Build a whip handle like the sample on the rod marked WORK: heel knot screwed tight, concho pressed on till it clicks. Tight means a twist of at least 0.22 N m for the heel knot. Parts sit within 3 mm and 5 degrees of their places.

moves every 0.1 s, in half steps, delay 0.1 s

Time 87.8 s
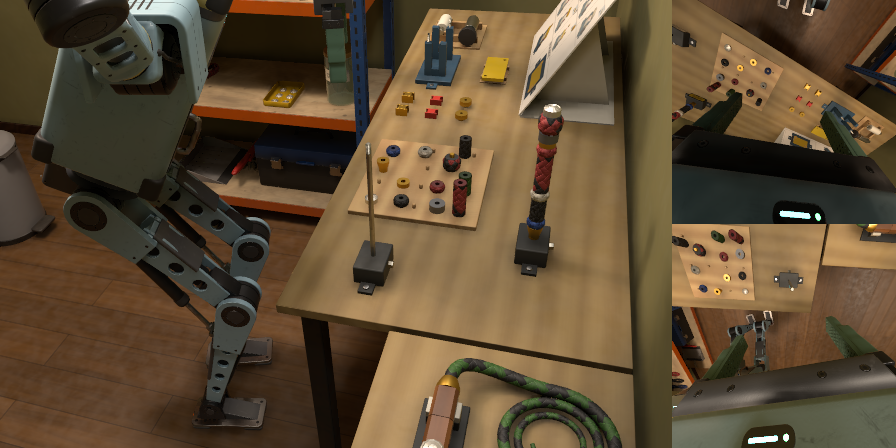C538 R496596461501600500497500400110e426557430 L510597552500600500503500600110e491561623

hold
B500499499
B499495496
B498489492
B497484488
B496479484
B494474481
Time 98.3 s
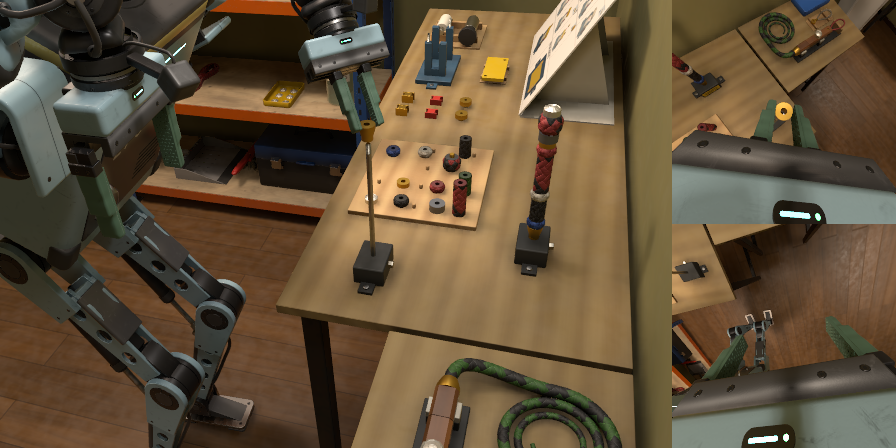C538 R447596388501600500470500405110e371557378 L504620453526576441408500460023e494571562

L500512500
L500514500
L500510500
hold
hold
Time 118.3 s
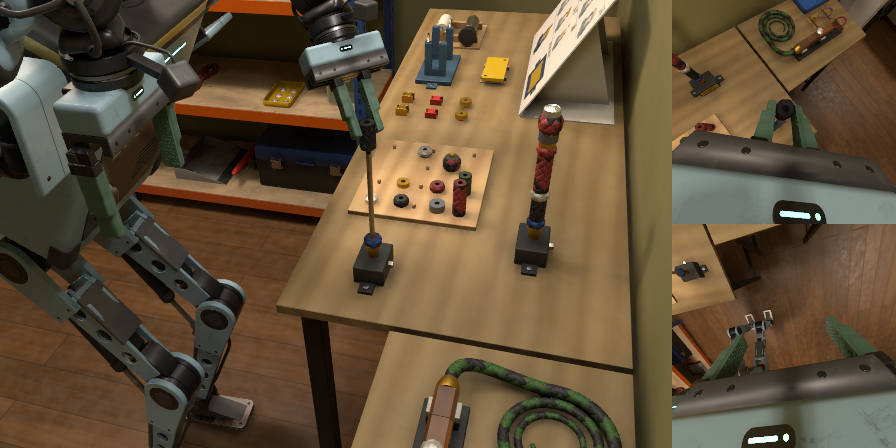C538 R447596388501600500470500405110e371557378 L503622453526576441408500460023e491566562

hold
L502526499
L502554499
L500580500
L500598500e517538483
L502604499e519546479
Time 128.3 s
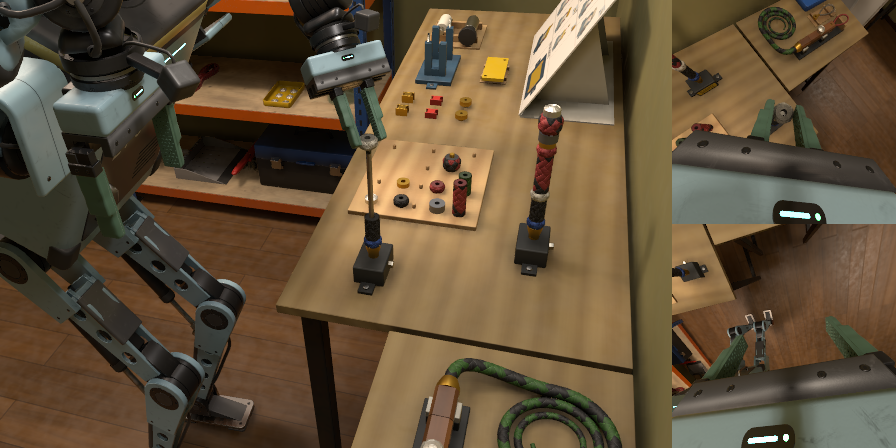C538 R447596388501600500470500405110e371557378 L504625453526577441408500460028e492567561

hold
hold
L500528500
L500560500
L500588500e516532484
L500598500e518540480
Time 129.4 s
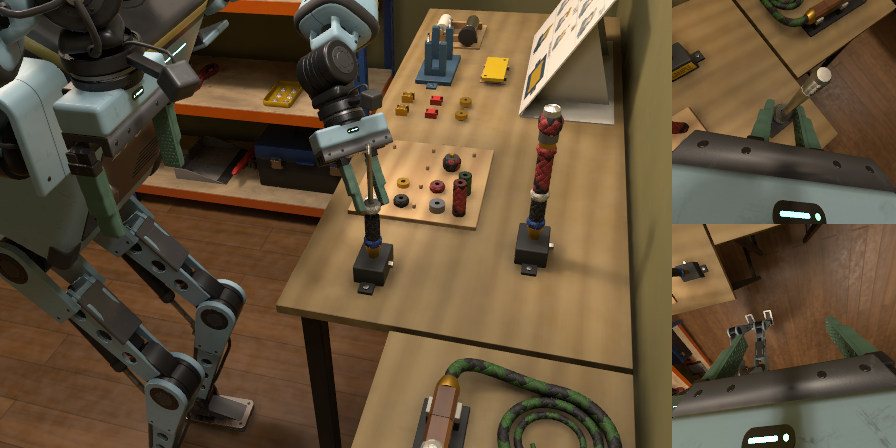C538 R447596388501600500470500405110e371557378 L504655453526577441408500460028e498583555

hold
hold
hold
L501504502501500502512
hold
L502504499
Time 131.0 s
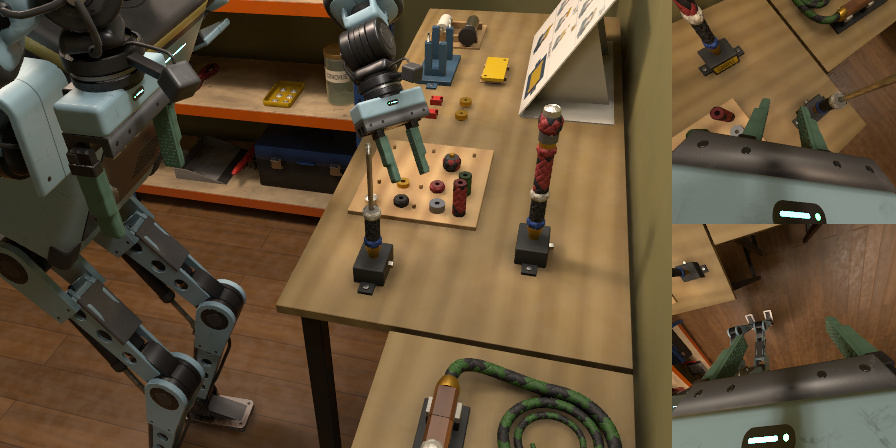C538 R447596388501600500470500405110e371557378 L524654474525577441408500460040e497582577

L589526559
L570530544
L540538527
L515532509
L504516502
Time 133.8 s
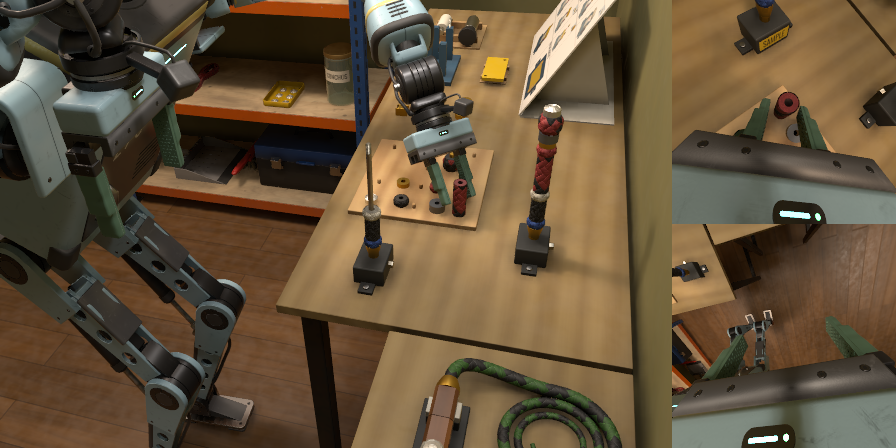C538 R447596388501600500470500405110e371557378 L542677485525577441408500460024e500597580

hold
hold
hold
L500472500
L497444497
L480422485
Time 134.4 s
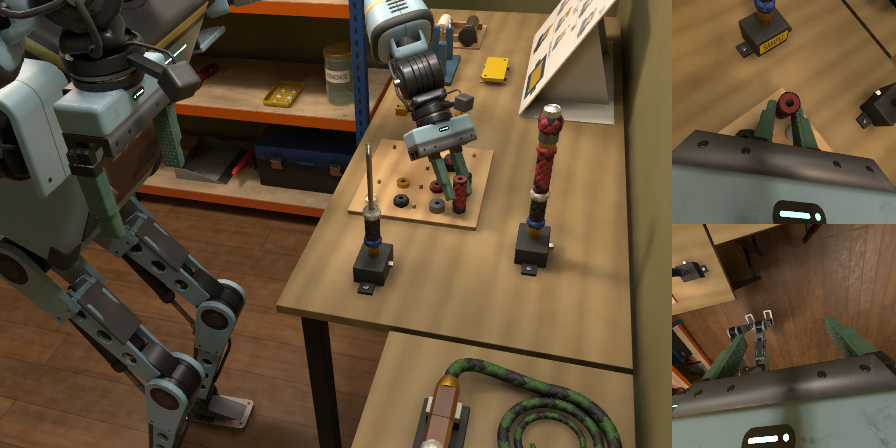C538 R447596388501600500470500405110e371557378 L542671485526577441408500460023e500594581

L462416469
L453412461e487436485
L447416458
L446416456
L447418458
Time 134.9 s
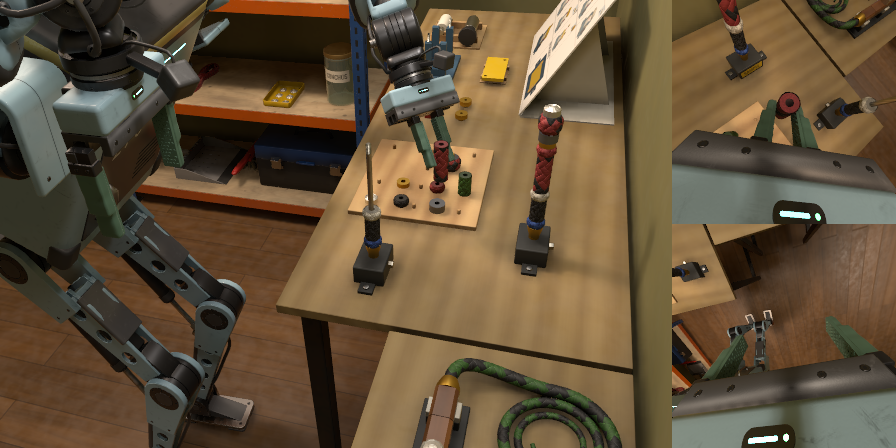C538 R447596388501600500470500405110e371557378 L529648475526577441408500460023e496579578

L449418459
L447418458e478446474
L448416455
L446418456e483462473
L445428455e492480471
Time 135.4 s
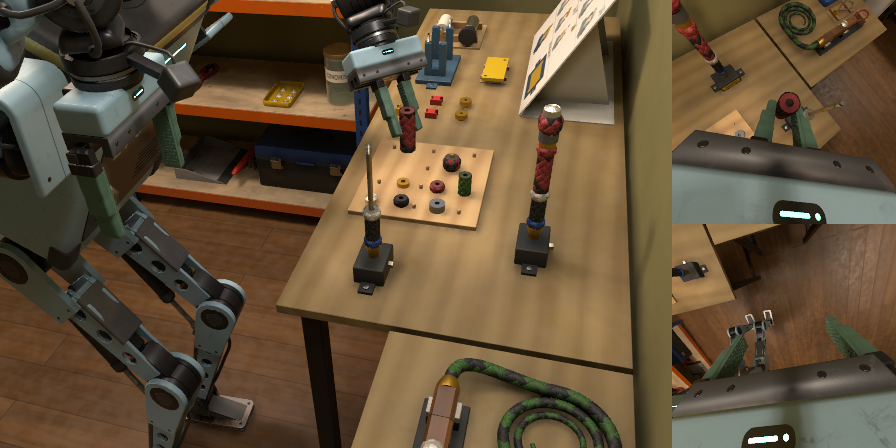C538 R447595388501600500470500405110e371557378 L515625464526577441408500460023e491566571

L441442453e495488465
L447468458e499496464
L459486466e500498469
L479498481
hold
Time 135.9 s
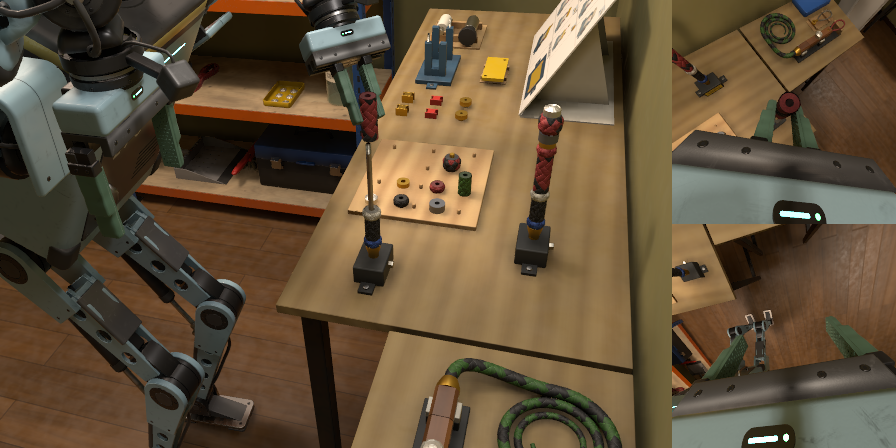C538 R447596388501600500470500405110e371557378 L503617454526577441408500460023e491564563

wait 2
L500500500
hold
L500502500
L500508500
L499512498
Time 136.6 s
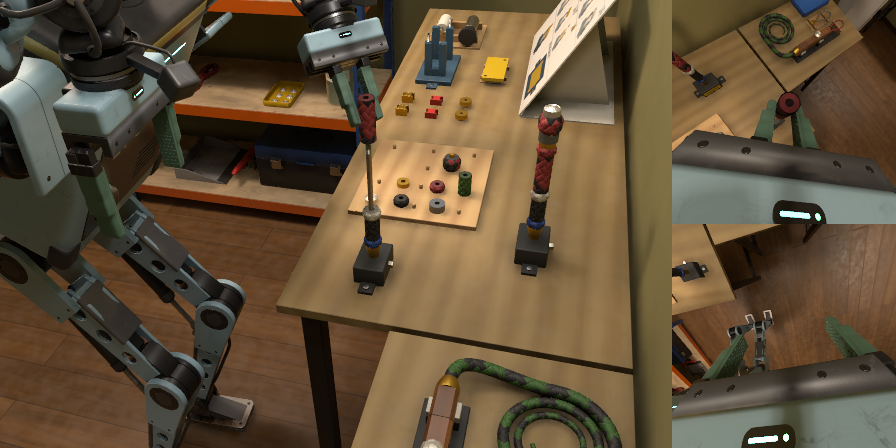C538 R447596388501600500470500405110e371557378 L503618454526577441408500460023e491565563

L499514498
L500512500
hold
hold
hold
L500524500
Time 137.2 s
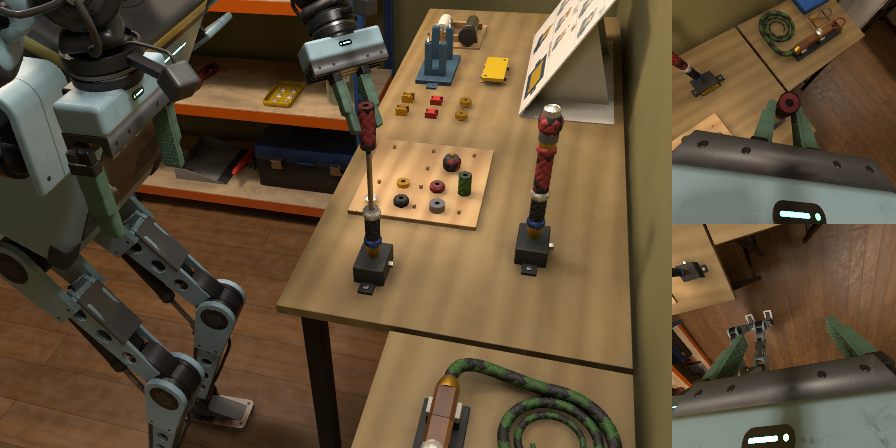C538 R447596388501600500470500405110e371557378 L503620454526577441408500460023e491565562

L500552500
L502578499
L502590499e516532484
L500590500e514534483
L500576500e514534486
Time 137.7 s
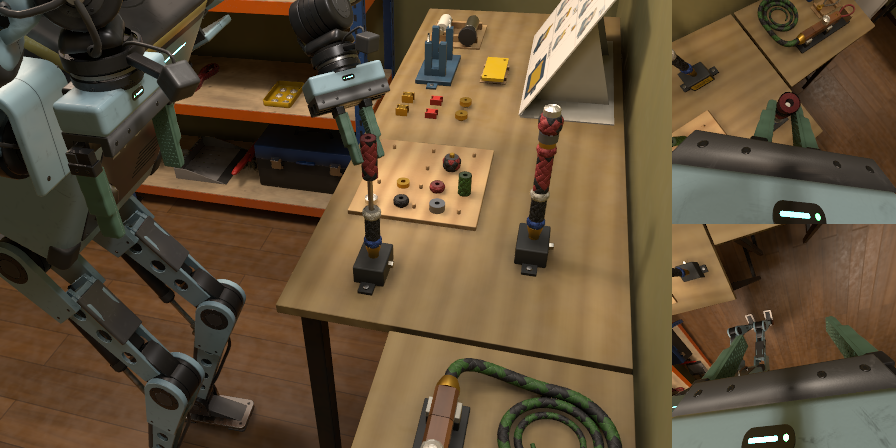C538 R447596388501600500470500405110e371557378 L503638454525577441408500460023e495573559

L500558500
L500536500
L500518500
hold
hold
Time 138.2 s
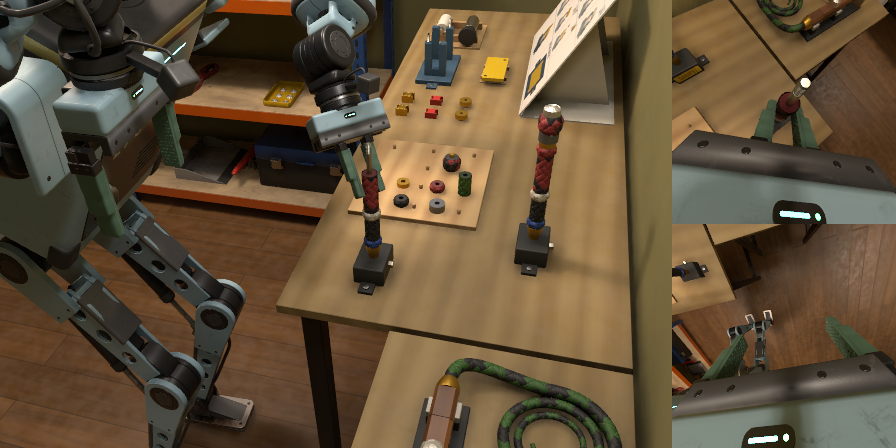C538 R447595388501600500470500405110e371557378 L503648454526576441408500460023e497578558

hold
L500510500501500502522
hold
hold
hold
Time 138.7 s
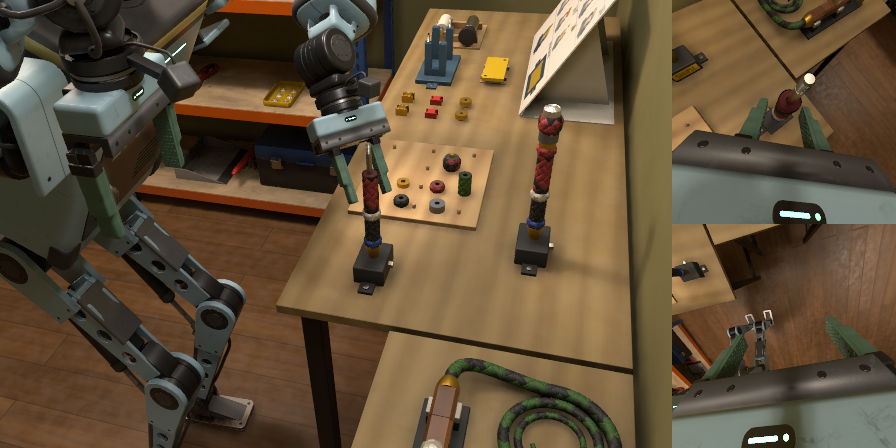C538 R447596388501600500470500405110e371557378 L503649454525577441408500460045e497578558

L497486513
L493466532
L503472554
L528502572e497498572
L550532583502500499500e499512578
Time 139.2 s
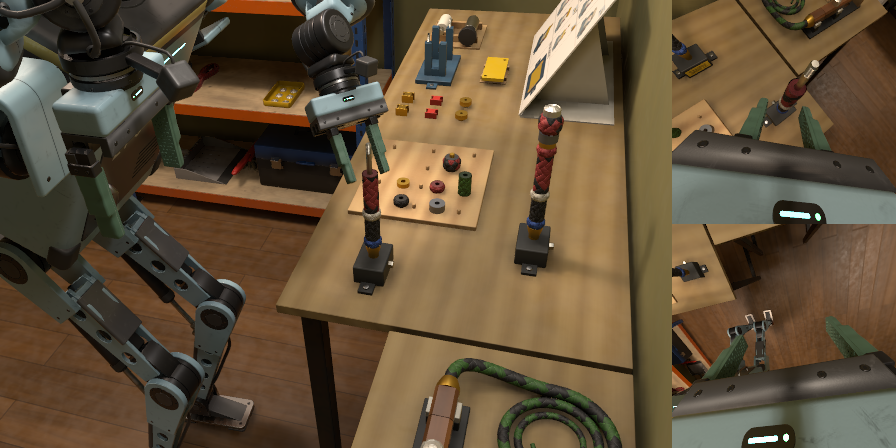C538 R447596388501600500470500405110e371557378 L505646465525577441408500460045e496576569

L560544580e501528574
L562552579e502538571
L562556576e498534564
L563554577
L563556577e494548565
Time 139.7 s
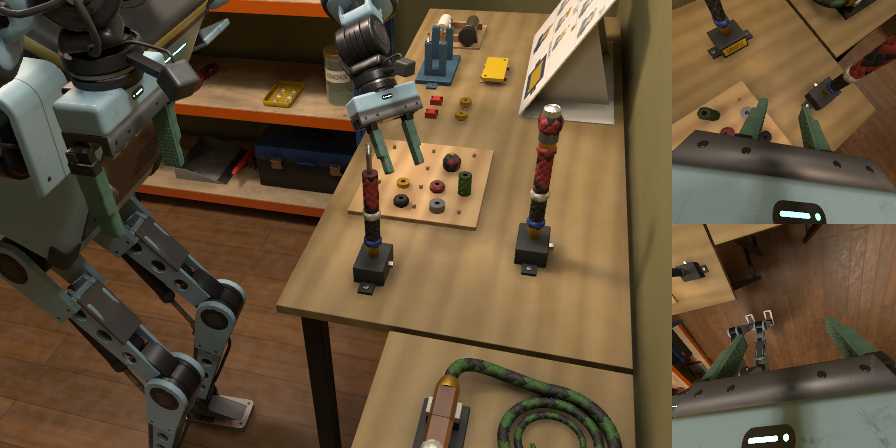C538 R447595388501600500470500405110e371557378 L522659486526577441408500460045e496585588

L562554576e492562566
L561556574e490562560
L547554557e492544535
L527552532e499528511
L510540512
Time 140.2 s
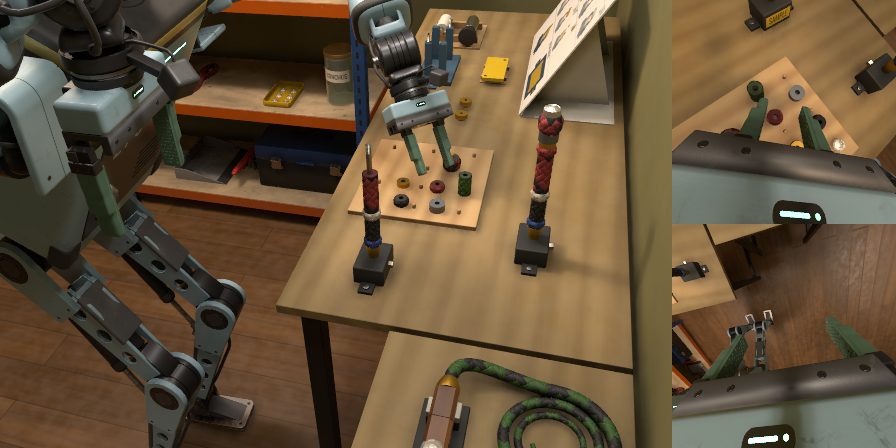C538 R447595388501600500470500405110e371557378 L535674502525577441408500460045e494598599

L503518503
hold
hold
hold
hold
L502512499
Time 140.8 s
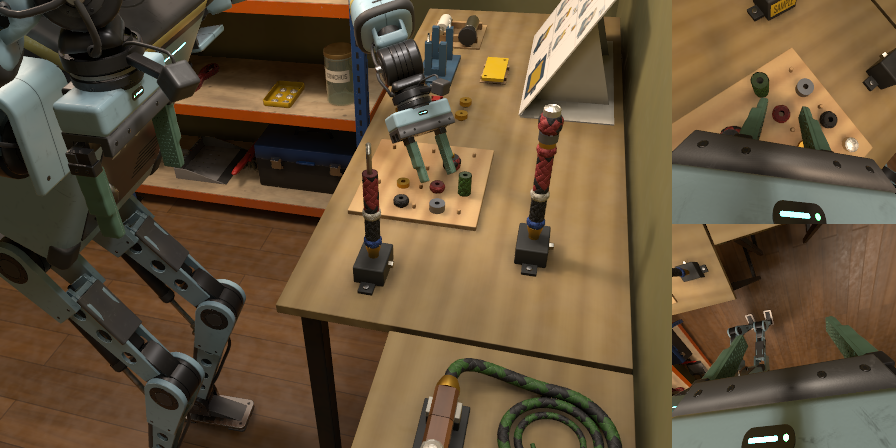C538 R447596388501600500470500405110e371557378 L535676503526577441408500460045e495599599

L502524499
L499528498
L500520500
L500510500
hold
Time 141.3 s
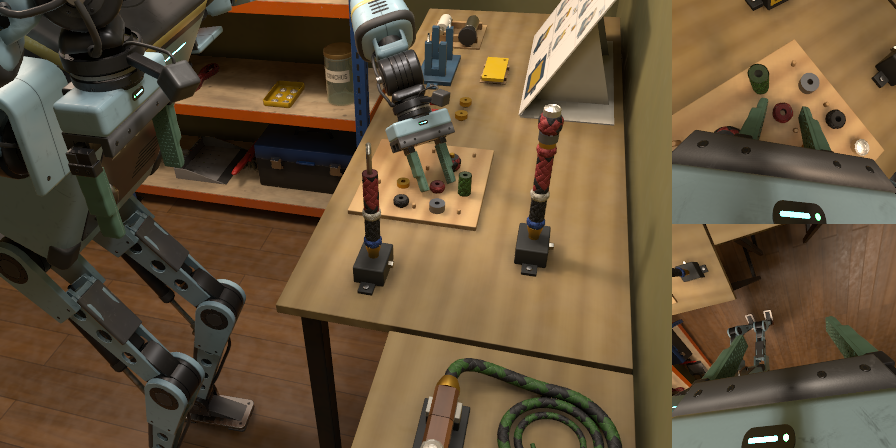C538 R447596388501600500470500405110e371557378 L535682503526577441408500460045e495602598

hold
L500500500500500500460
L500500500500500500460
L500500500500500500465
hold
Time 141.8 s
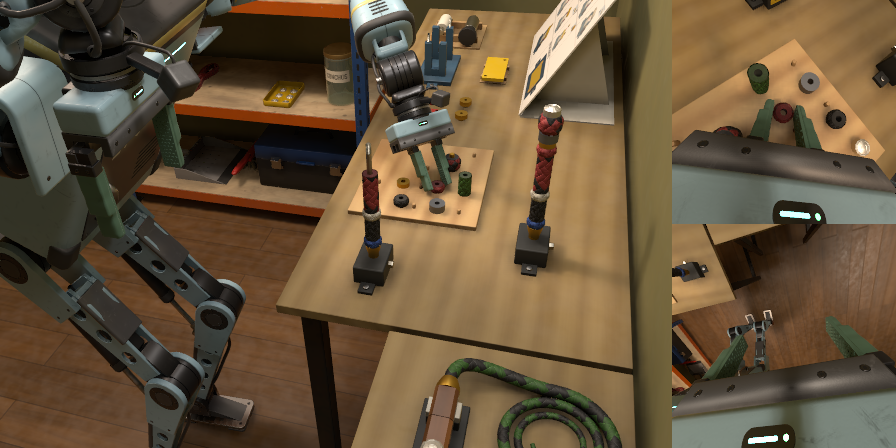C538 R447596388501600500470500405110e371557378 L535681503526577441408500460028e495602598

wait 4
L500470500
L498438494e494464508
L483418473e496456495
L465416448e502456480
L459414435e505450468
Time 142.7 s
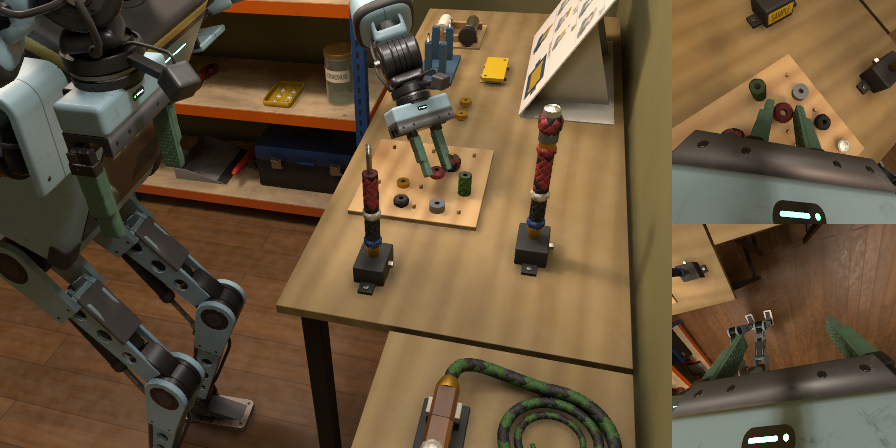C538 R447595388501600500470500405110e371557378 L533668499526577441408500460028e495594597

L457420432e505452462
L457420432e504452455
L457418432e502452452
L457418432e499450449
L455420433e497452449
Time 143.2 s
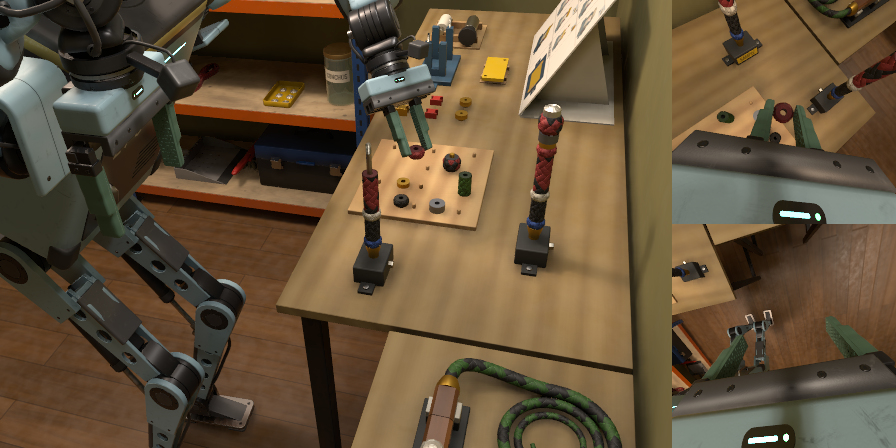C538 R447596388501600500470500405110e371557378 L521646480526577442408500460028e495581585

L458418433e492450447
L457420432e489450442
L455424426
L452440426
L459464435
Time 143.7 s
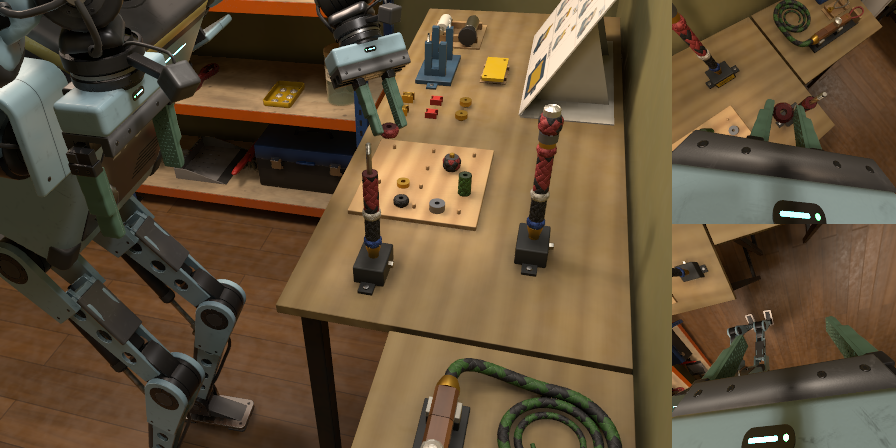C538 R447596388501600500470500405110e371557378 L509625461526577442408501460028e493568568

L471486452
L483496473
hold
hold
hold
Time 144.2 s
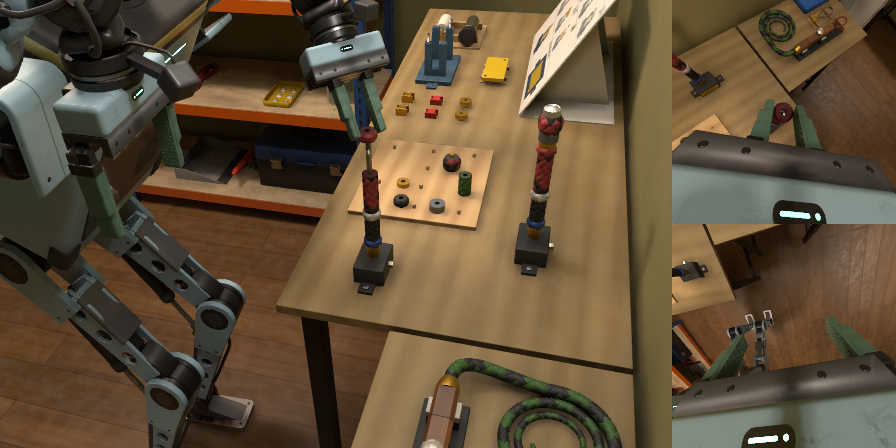C538 R447596388501600500470500405110e371557378 L504622453526577441408501460028e492567561

hold
hold
L500506500
L500512500
L500516500
L500514500e500500500
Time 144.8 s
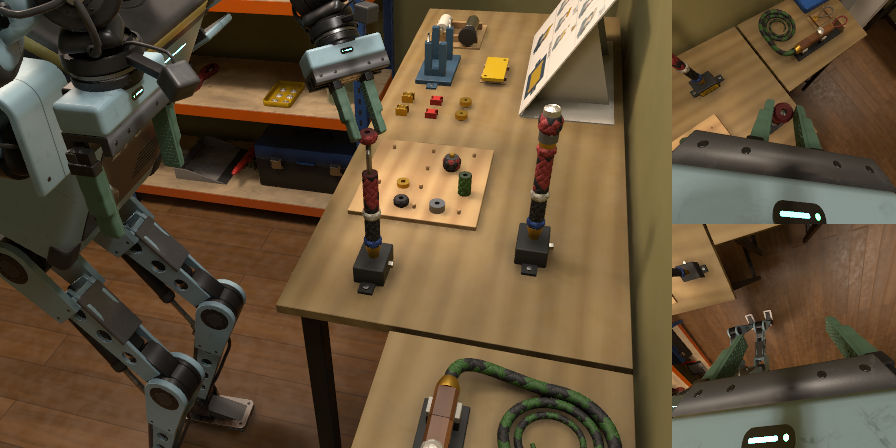C538 R447596388501600500470500405110e371557378 L504623453526577441408501460028e492568561

L500508500e499498498
L500502500e500498500
hold
hold
hold
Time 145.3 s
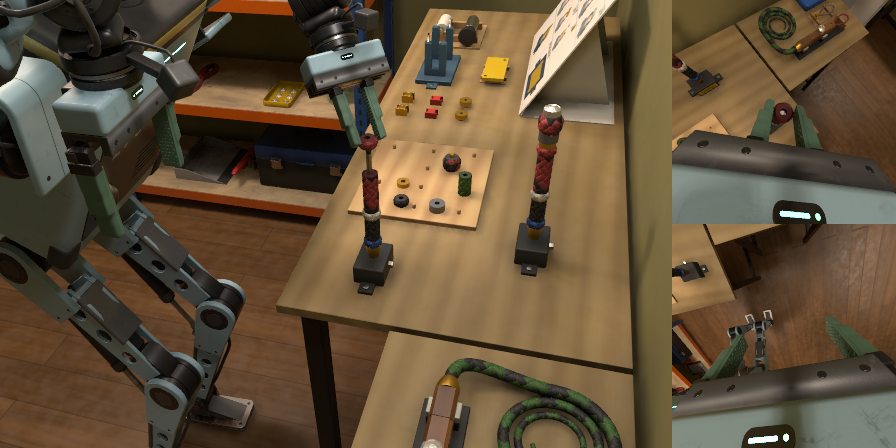C538 R447595388501600500470500405110e371557378 L504625453526577441408501460028e492567561

hold
L500516500
L500534500
L500548500
L500550500
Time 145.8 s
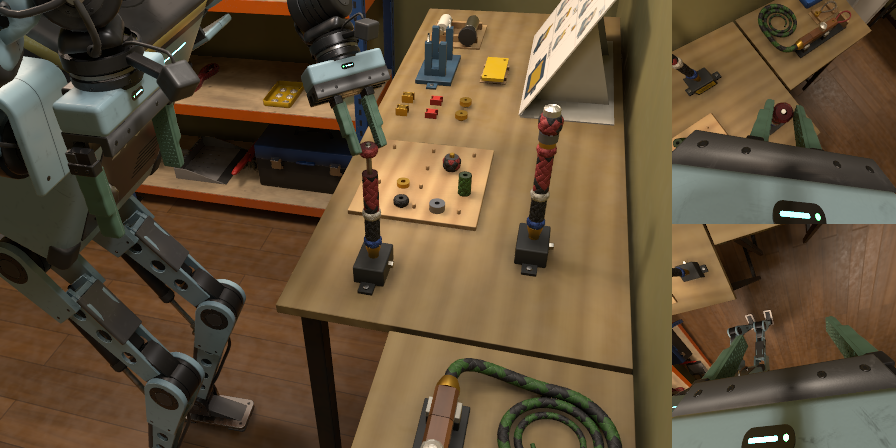C538 R447596388501600500470500405110e371557378 L504631453526577441408501460028e494570560

L500536500e505512493
L500524500e502506496
L500510500e502504499
Le501502502
hold
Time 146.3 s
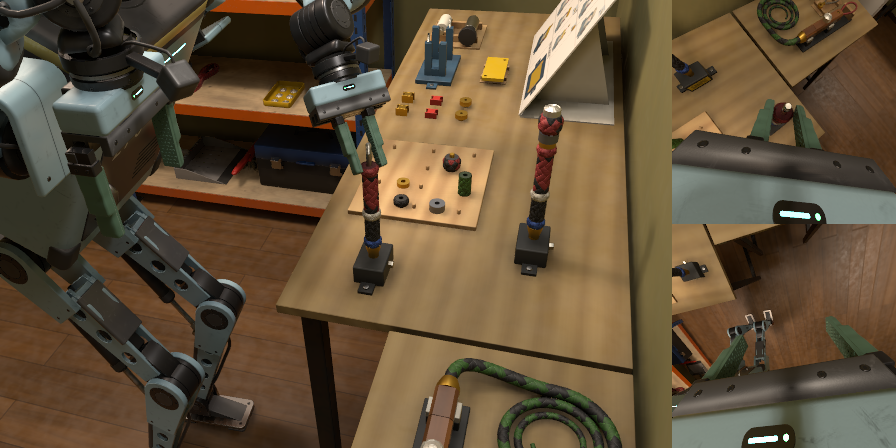C538 R447595388501600500470500405110e371557378 L504636453526576441408500460028e494572559

hold
L500506500500500500511
hold
hold
hold
L498488510
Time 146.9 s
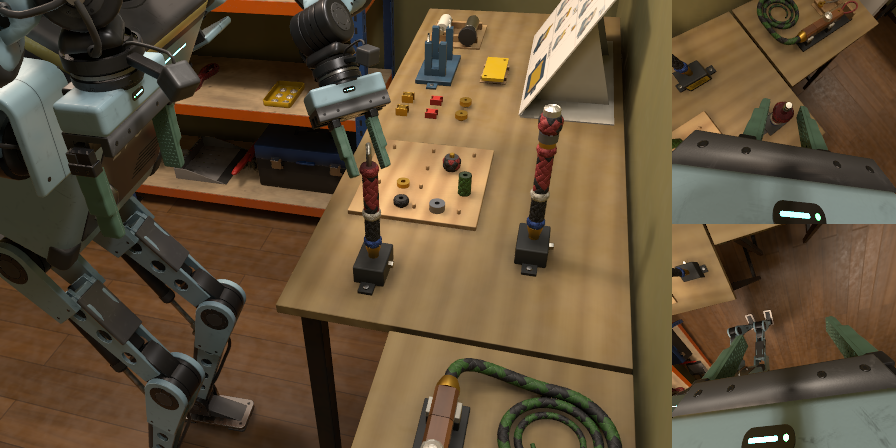C538 R447596388501600500470500405110e371557378 L504637453526576441408500460039e495572559

L492470528
L495474551
L506506573e497498569
L519538583e503518576
L526556579e506532573
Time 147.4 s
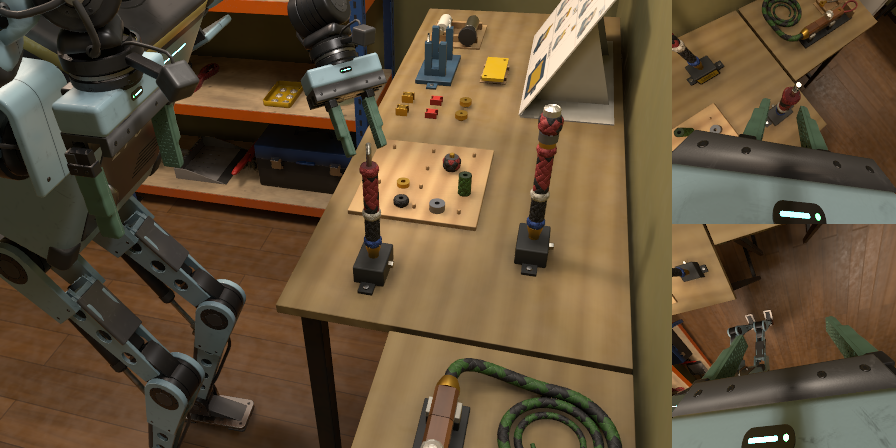C538 R447595388501600500470500405110e371557378 L504635465526576441408501460039e494572574

L529568577e506544570
L531568576e502544568
L530566574e498544567
L528566575e494544565
L529568577e490544563
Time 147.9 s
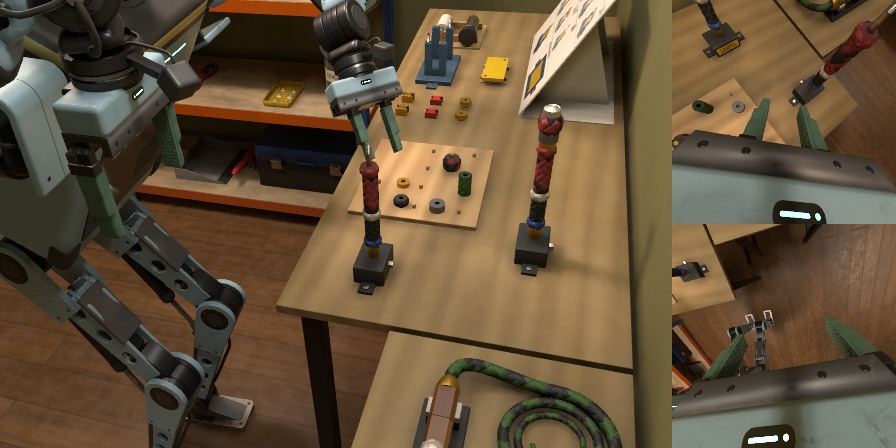C538 R447596388501600500470500405110e371557378 L511653486526576441408500460039e494584592

L529568577
L528566572e484558560
L529568570e481560559
Re501500502 L523564553e486556543
L511554530e494548518
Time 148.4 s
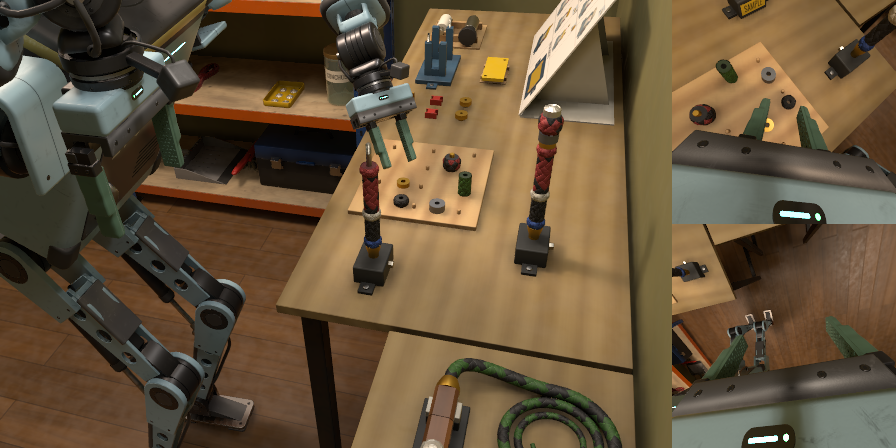C538 R447596388501600500470500405110e371557378 L519671506526576441408500460039e490598608

L503534510
L501516502
hold
hold
hold
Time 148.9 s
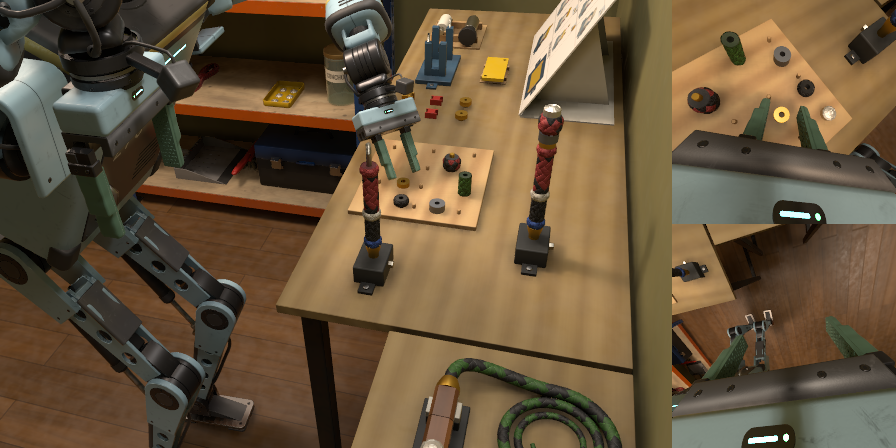C538 R447595388501600500470500405110e371557379 L520677508526576441408500460039e490602609

hold
L500518500
L500532500
L500524500
L502508499
hold
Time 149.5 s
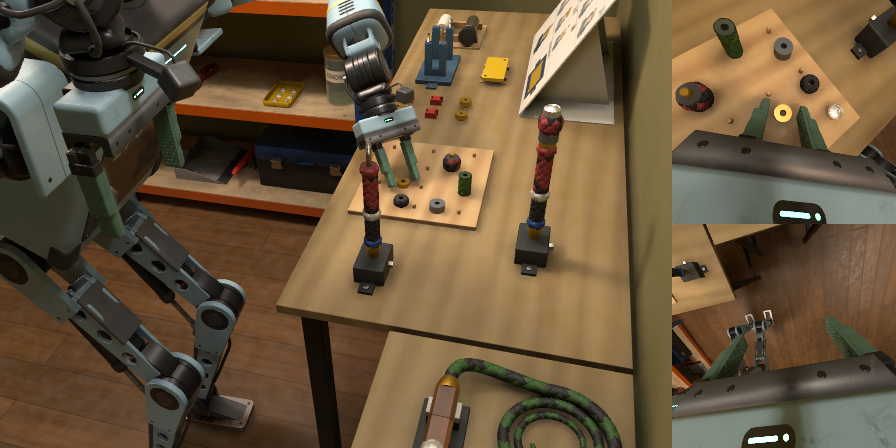C538 R447596388501600500470500405110e371557379 L520682508526576441408500460039e490605608

L500500500
L501500502500500500461
hold
L500500500
hold
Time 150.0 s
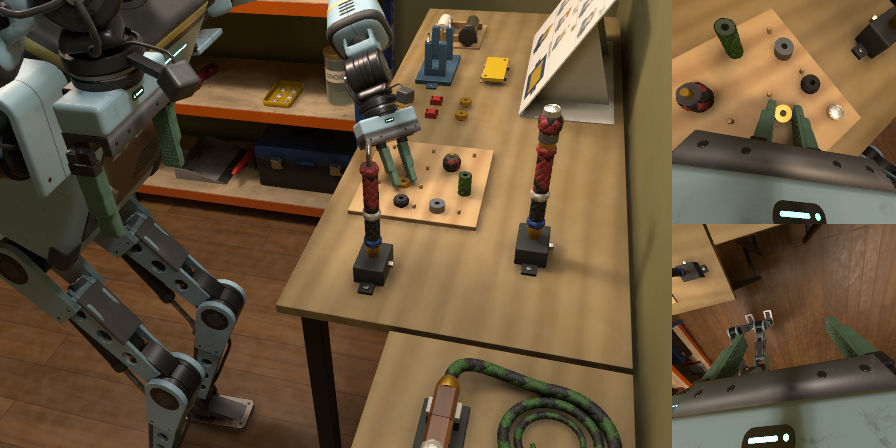C538 R447596388501600500470500405110e371557379 L520682508526576441408500460023e490605608

hold
hold
L500470500
L499438496e494462505
L492418471e504450486
L481414443e515454462
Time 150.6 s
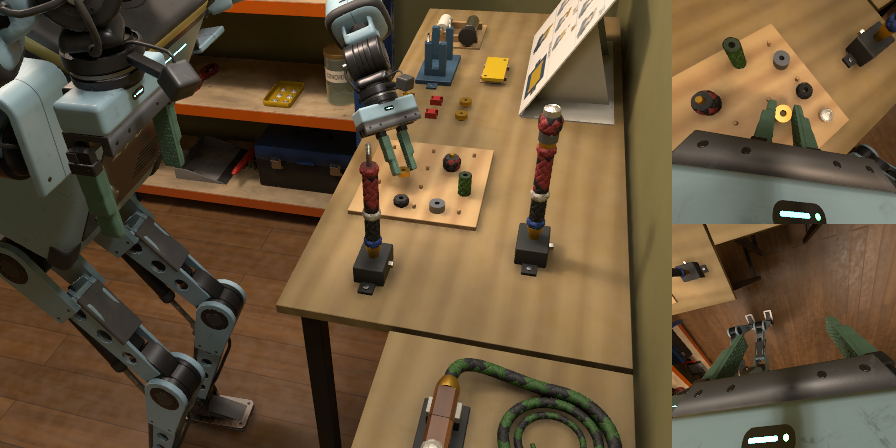C538 R447595389501600500470500405110e371557379 L519671506526576441408500460023e490599607

L477416428e521454447
L477418425e520454442
L477418425e516450438
L477420425
L478416423
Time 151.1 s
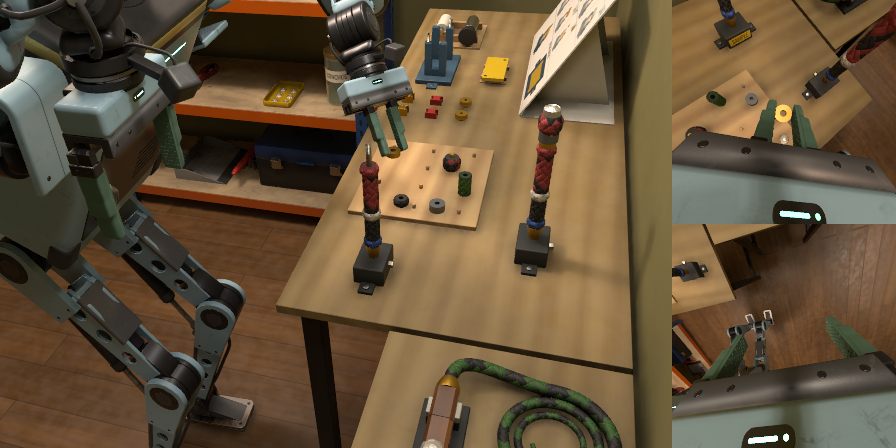C538 R447596388501600500470500405110e371557378 L513648486526577441408500460023e495586592

L477418425
L479418427e499450433
L477420425e494448430
L475428419e493456425
L476440417e493466423
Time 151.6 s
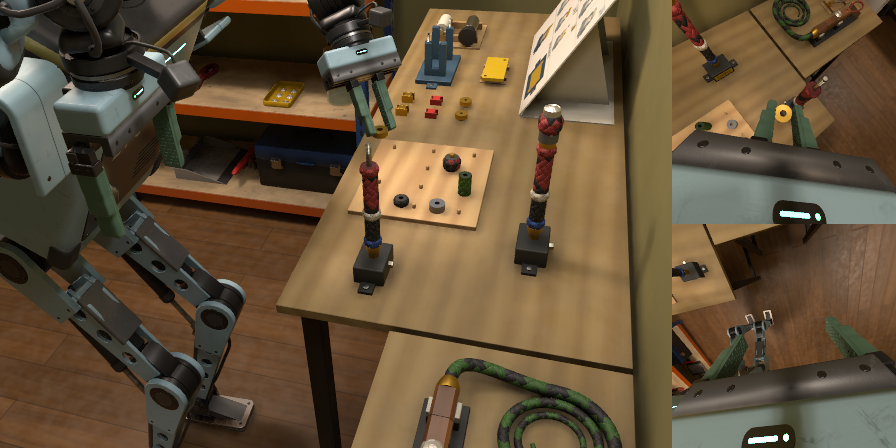C538 R447596388501600500470500405110e371557379 L507627465526577441408500460023e494573573

L480462428e494478430
L484486446e497492446
L492498471e499498470
L497500490
L500500500
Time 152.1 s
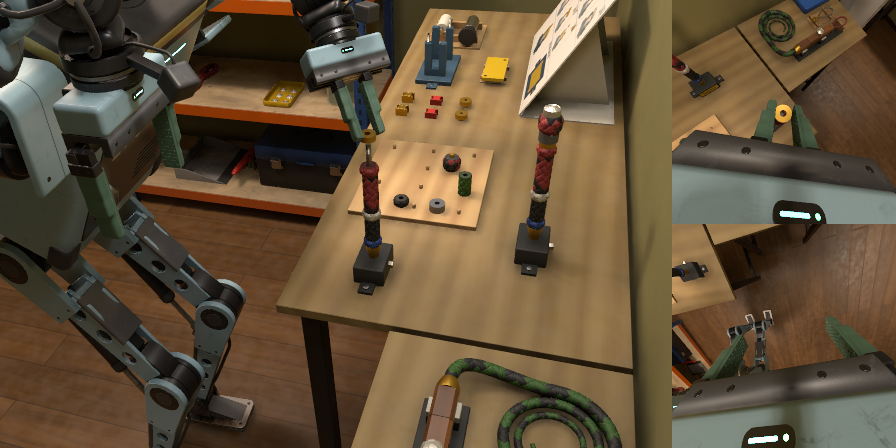C538 R447595388501600500470500405110e371557378 L504622452526576441408500460023e493570561

hold
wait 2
L500506500
L500510500
L500514500
L500514500
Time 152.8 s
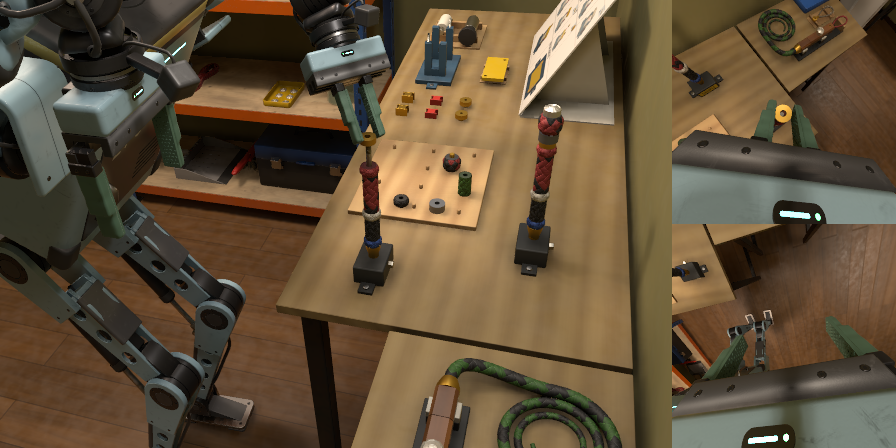C538 R447596388501600500470500405110e371557378 L504624452526576441408500460023e494571561

hold
hold
hold
L503522500
L503542500
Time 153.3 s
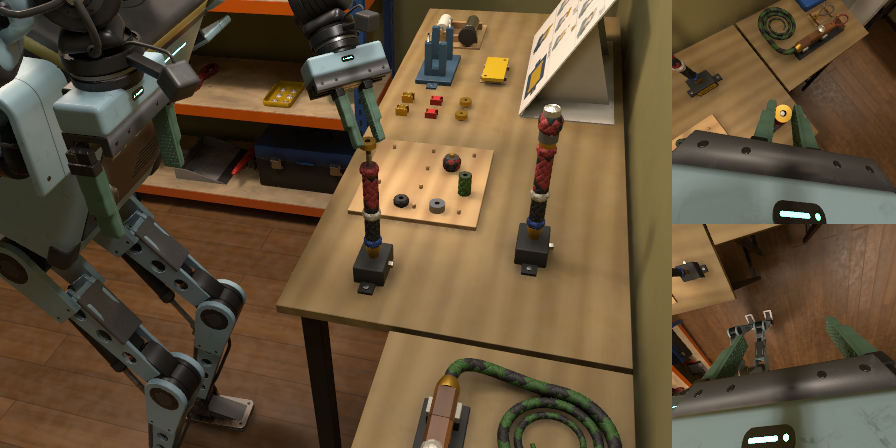C538 R447595388501600500470500405110e371557378 L504627453526576441408500460023e494572561

L500542500
L500530500
L500516500
hold
L500506500501500502500
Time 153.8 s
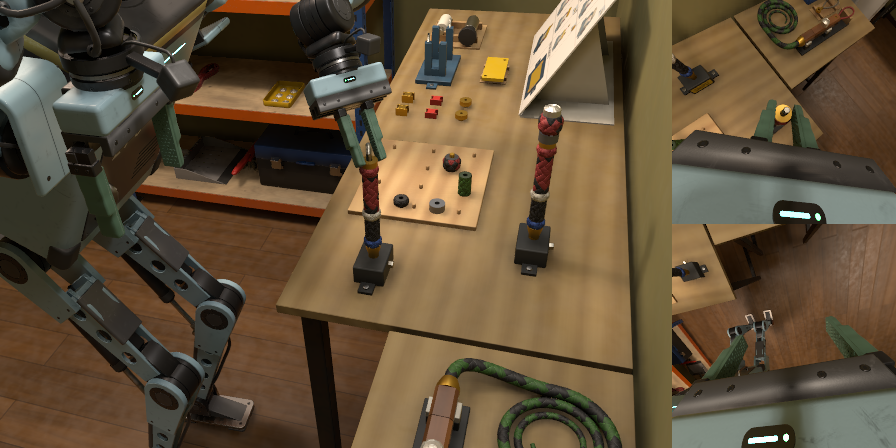C538 R447595388501600500470500405110e371557378 L504633452526576441408500460023e496575560

hold
hold
L498506501501500502521
hold
hold
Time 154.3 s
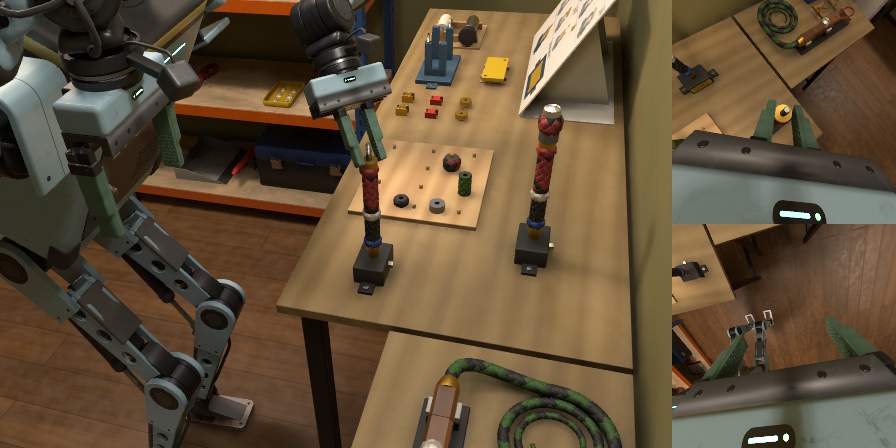C538 R447596388501600500470500405110e371557378 L504634453526577441408500460038e496575560

hold
L500496503
L496480517e493482516
L494466534
L516478554
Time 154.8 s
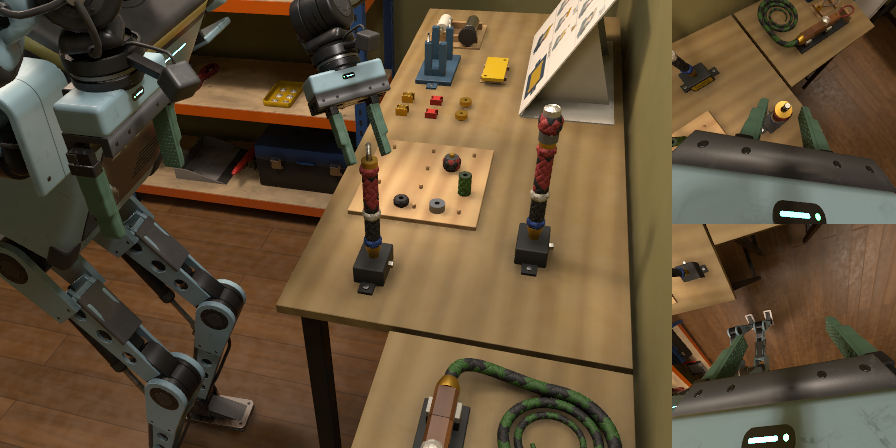C538 R447596388501600500470500405110e371557378 L503630456526577441408500460044e495572564

L540502568
L557528570500500500500e505528569
L564546562e506536557
L560560554e507542546
L554568546e508544538
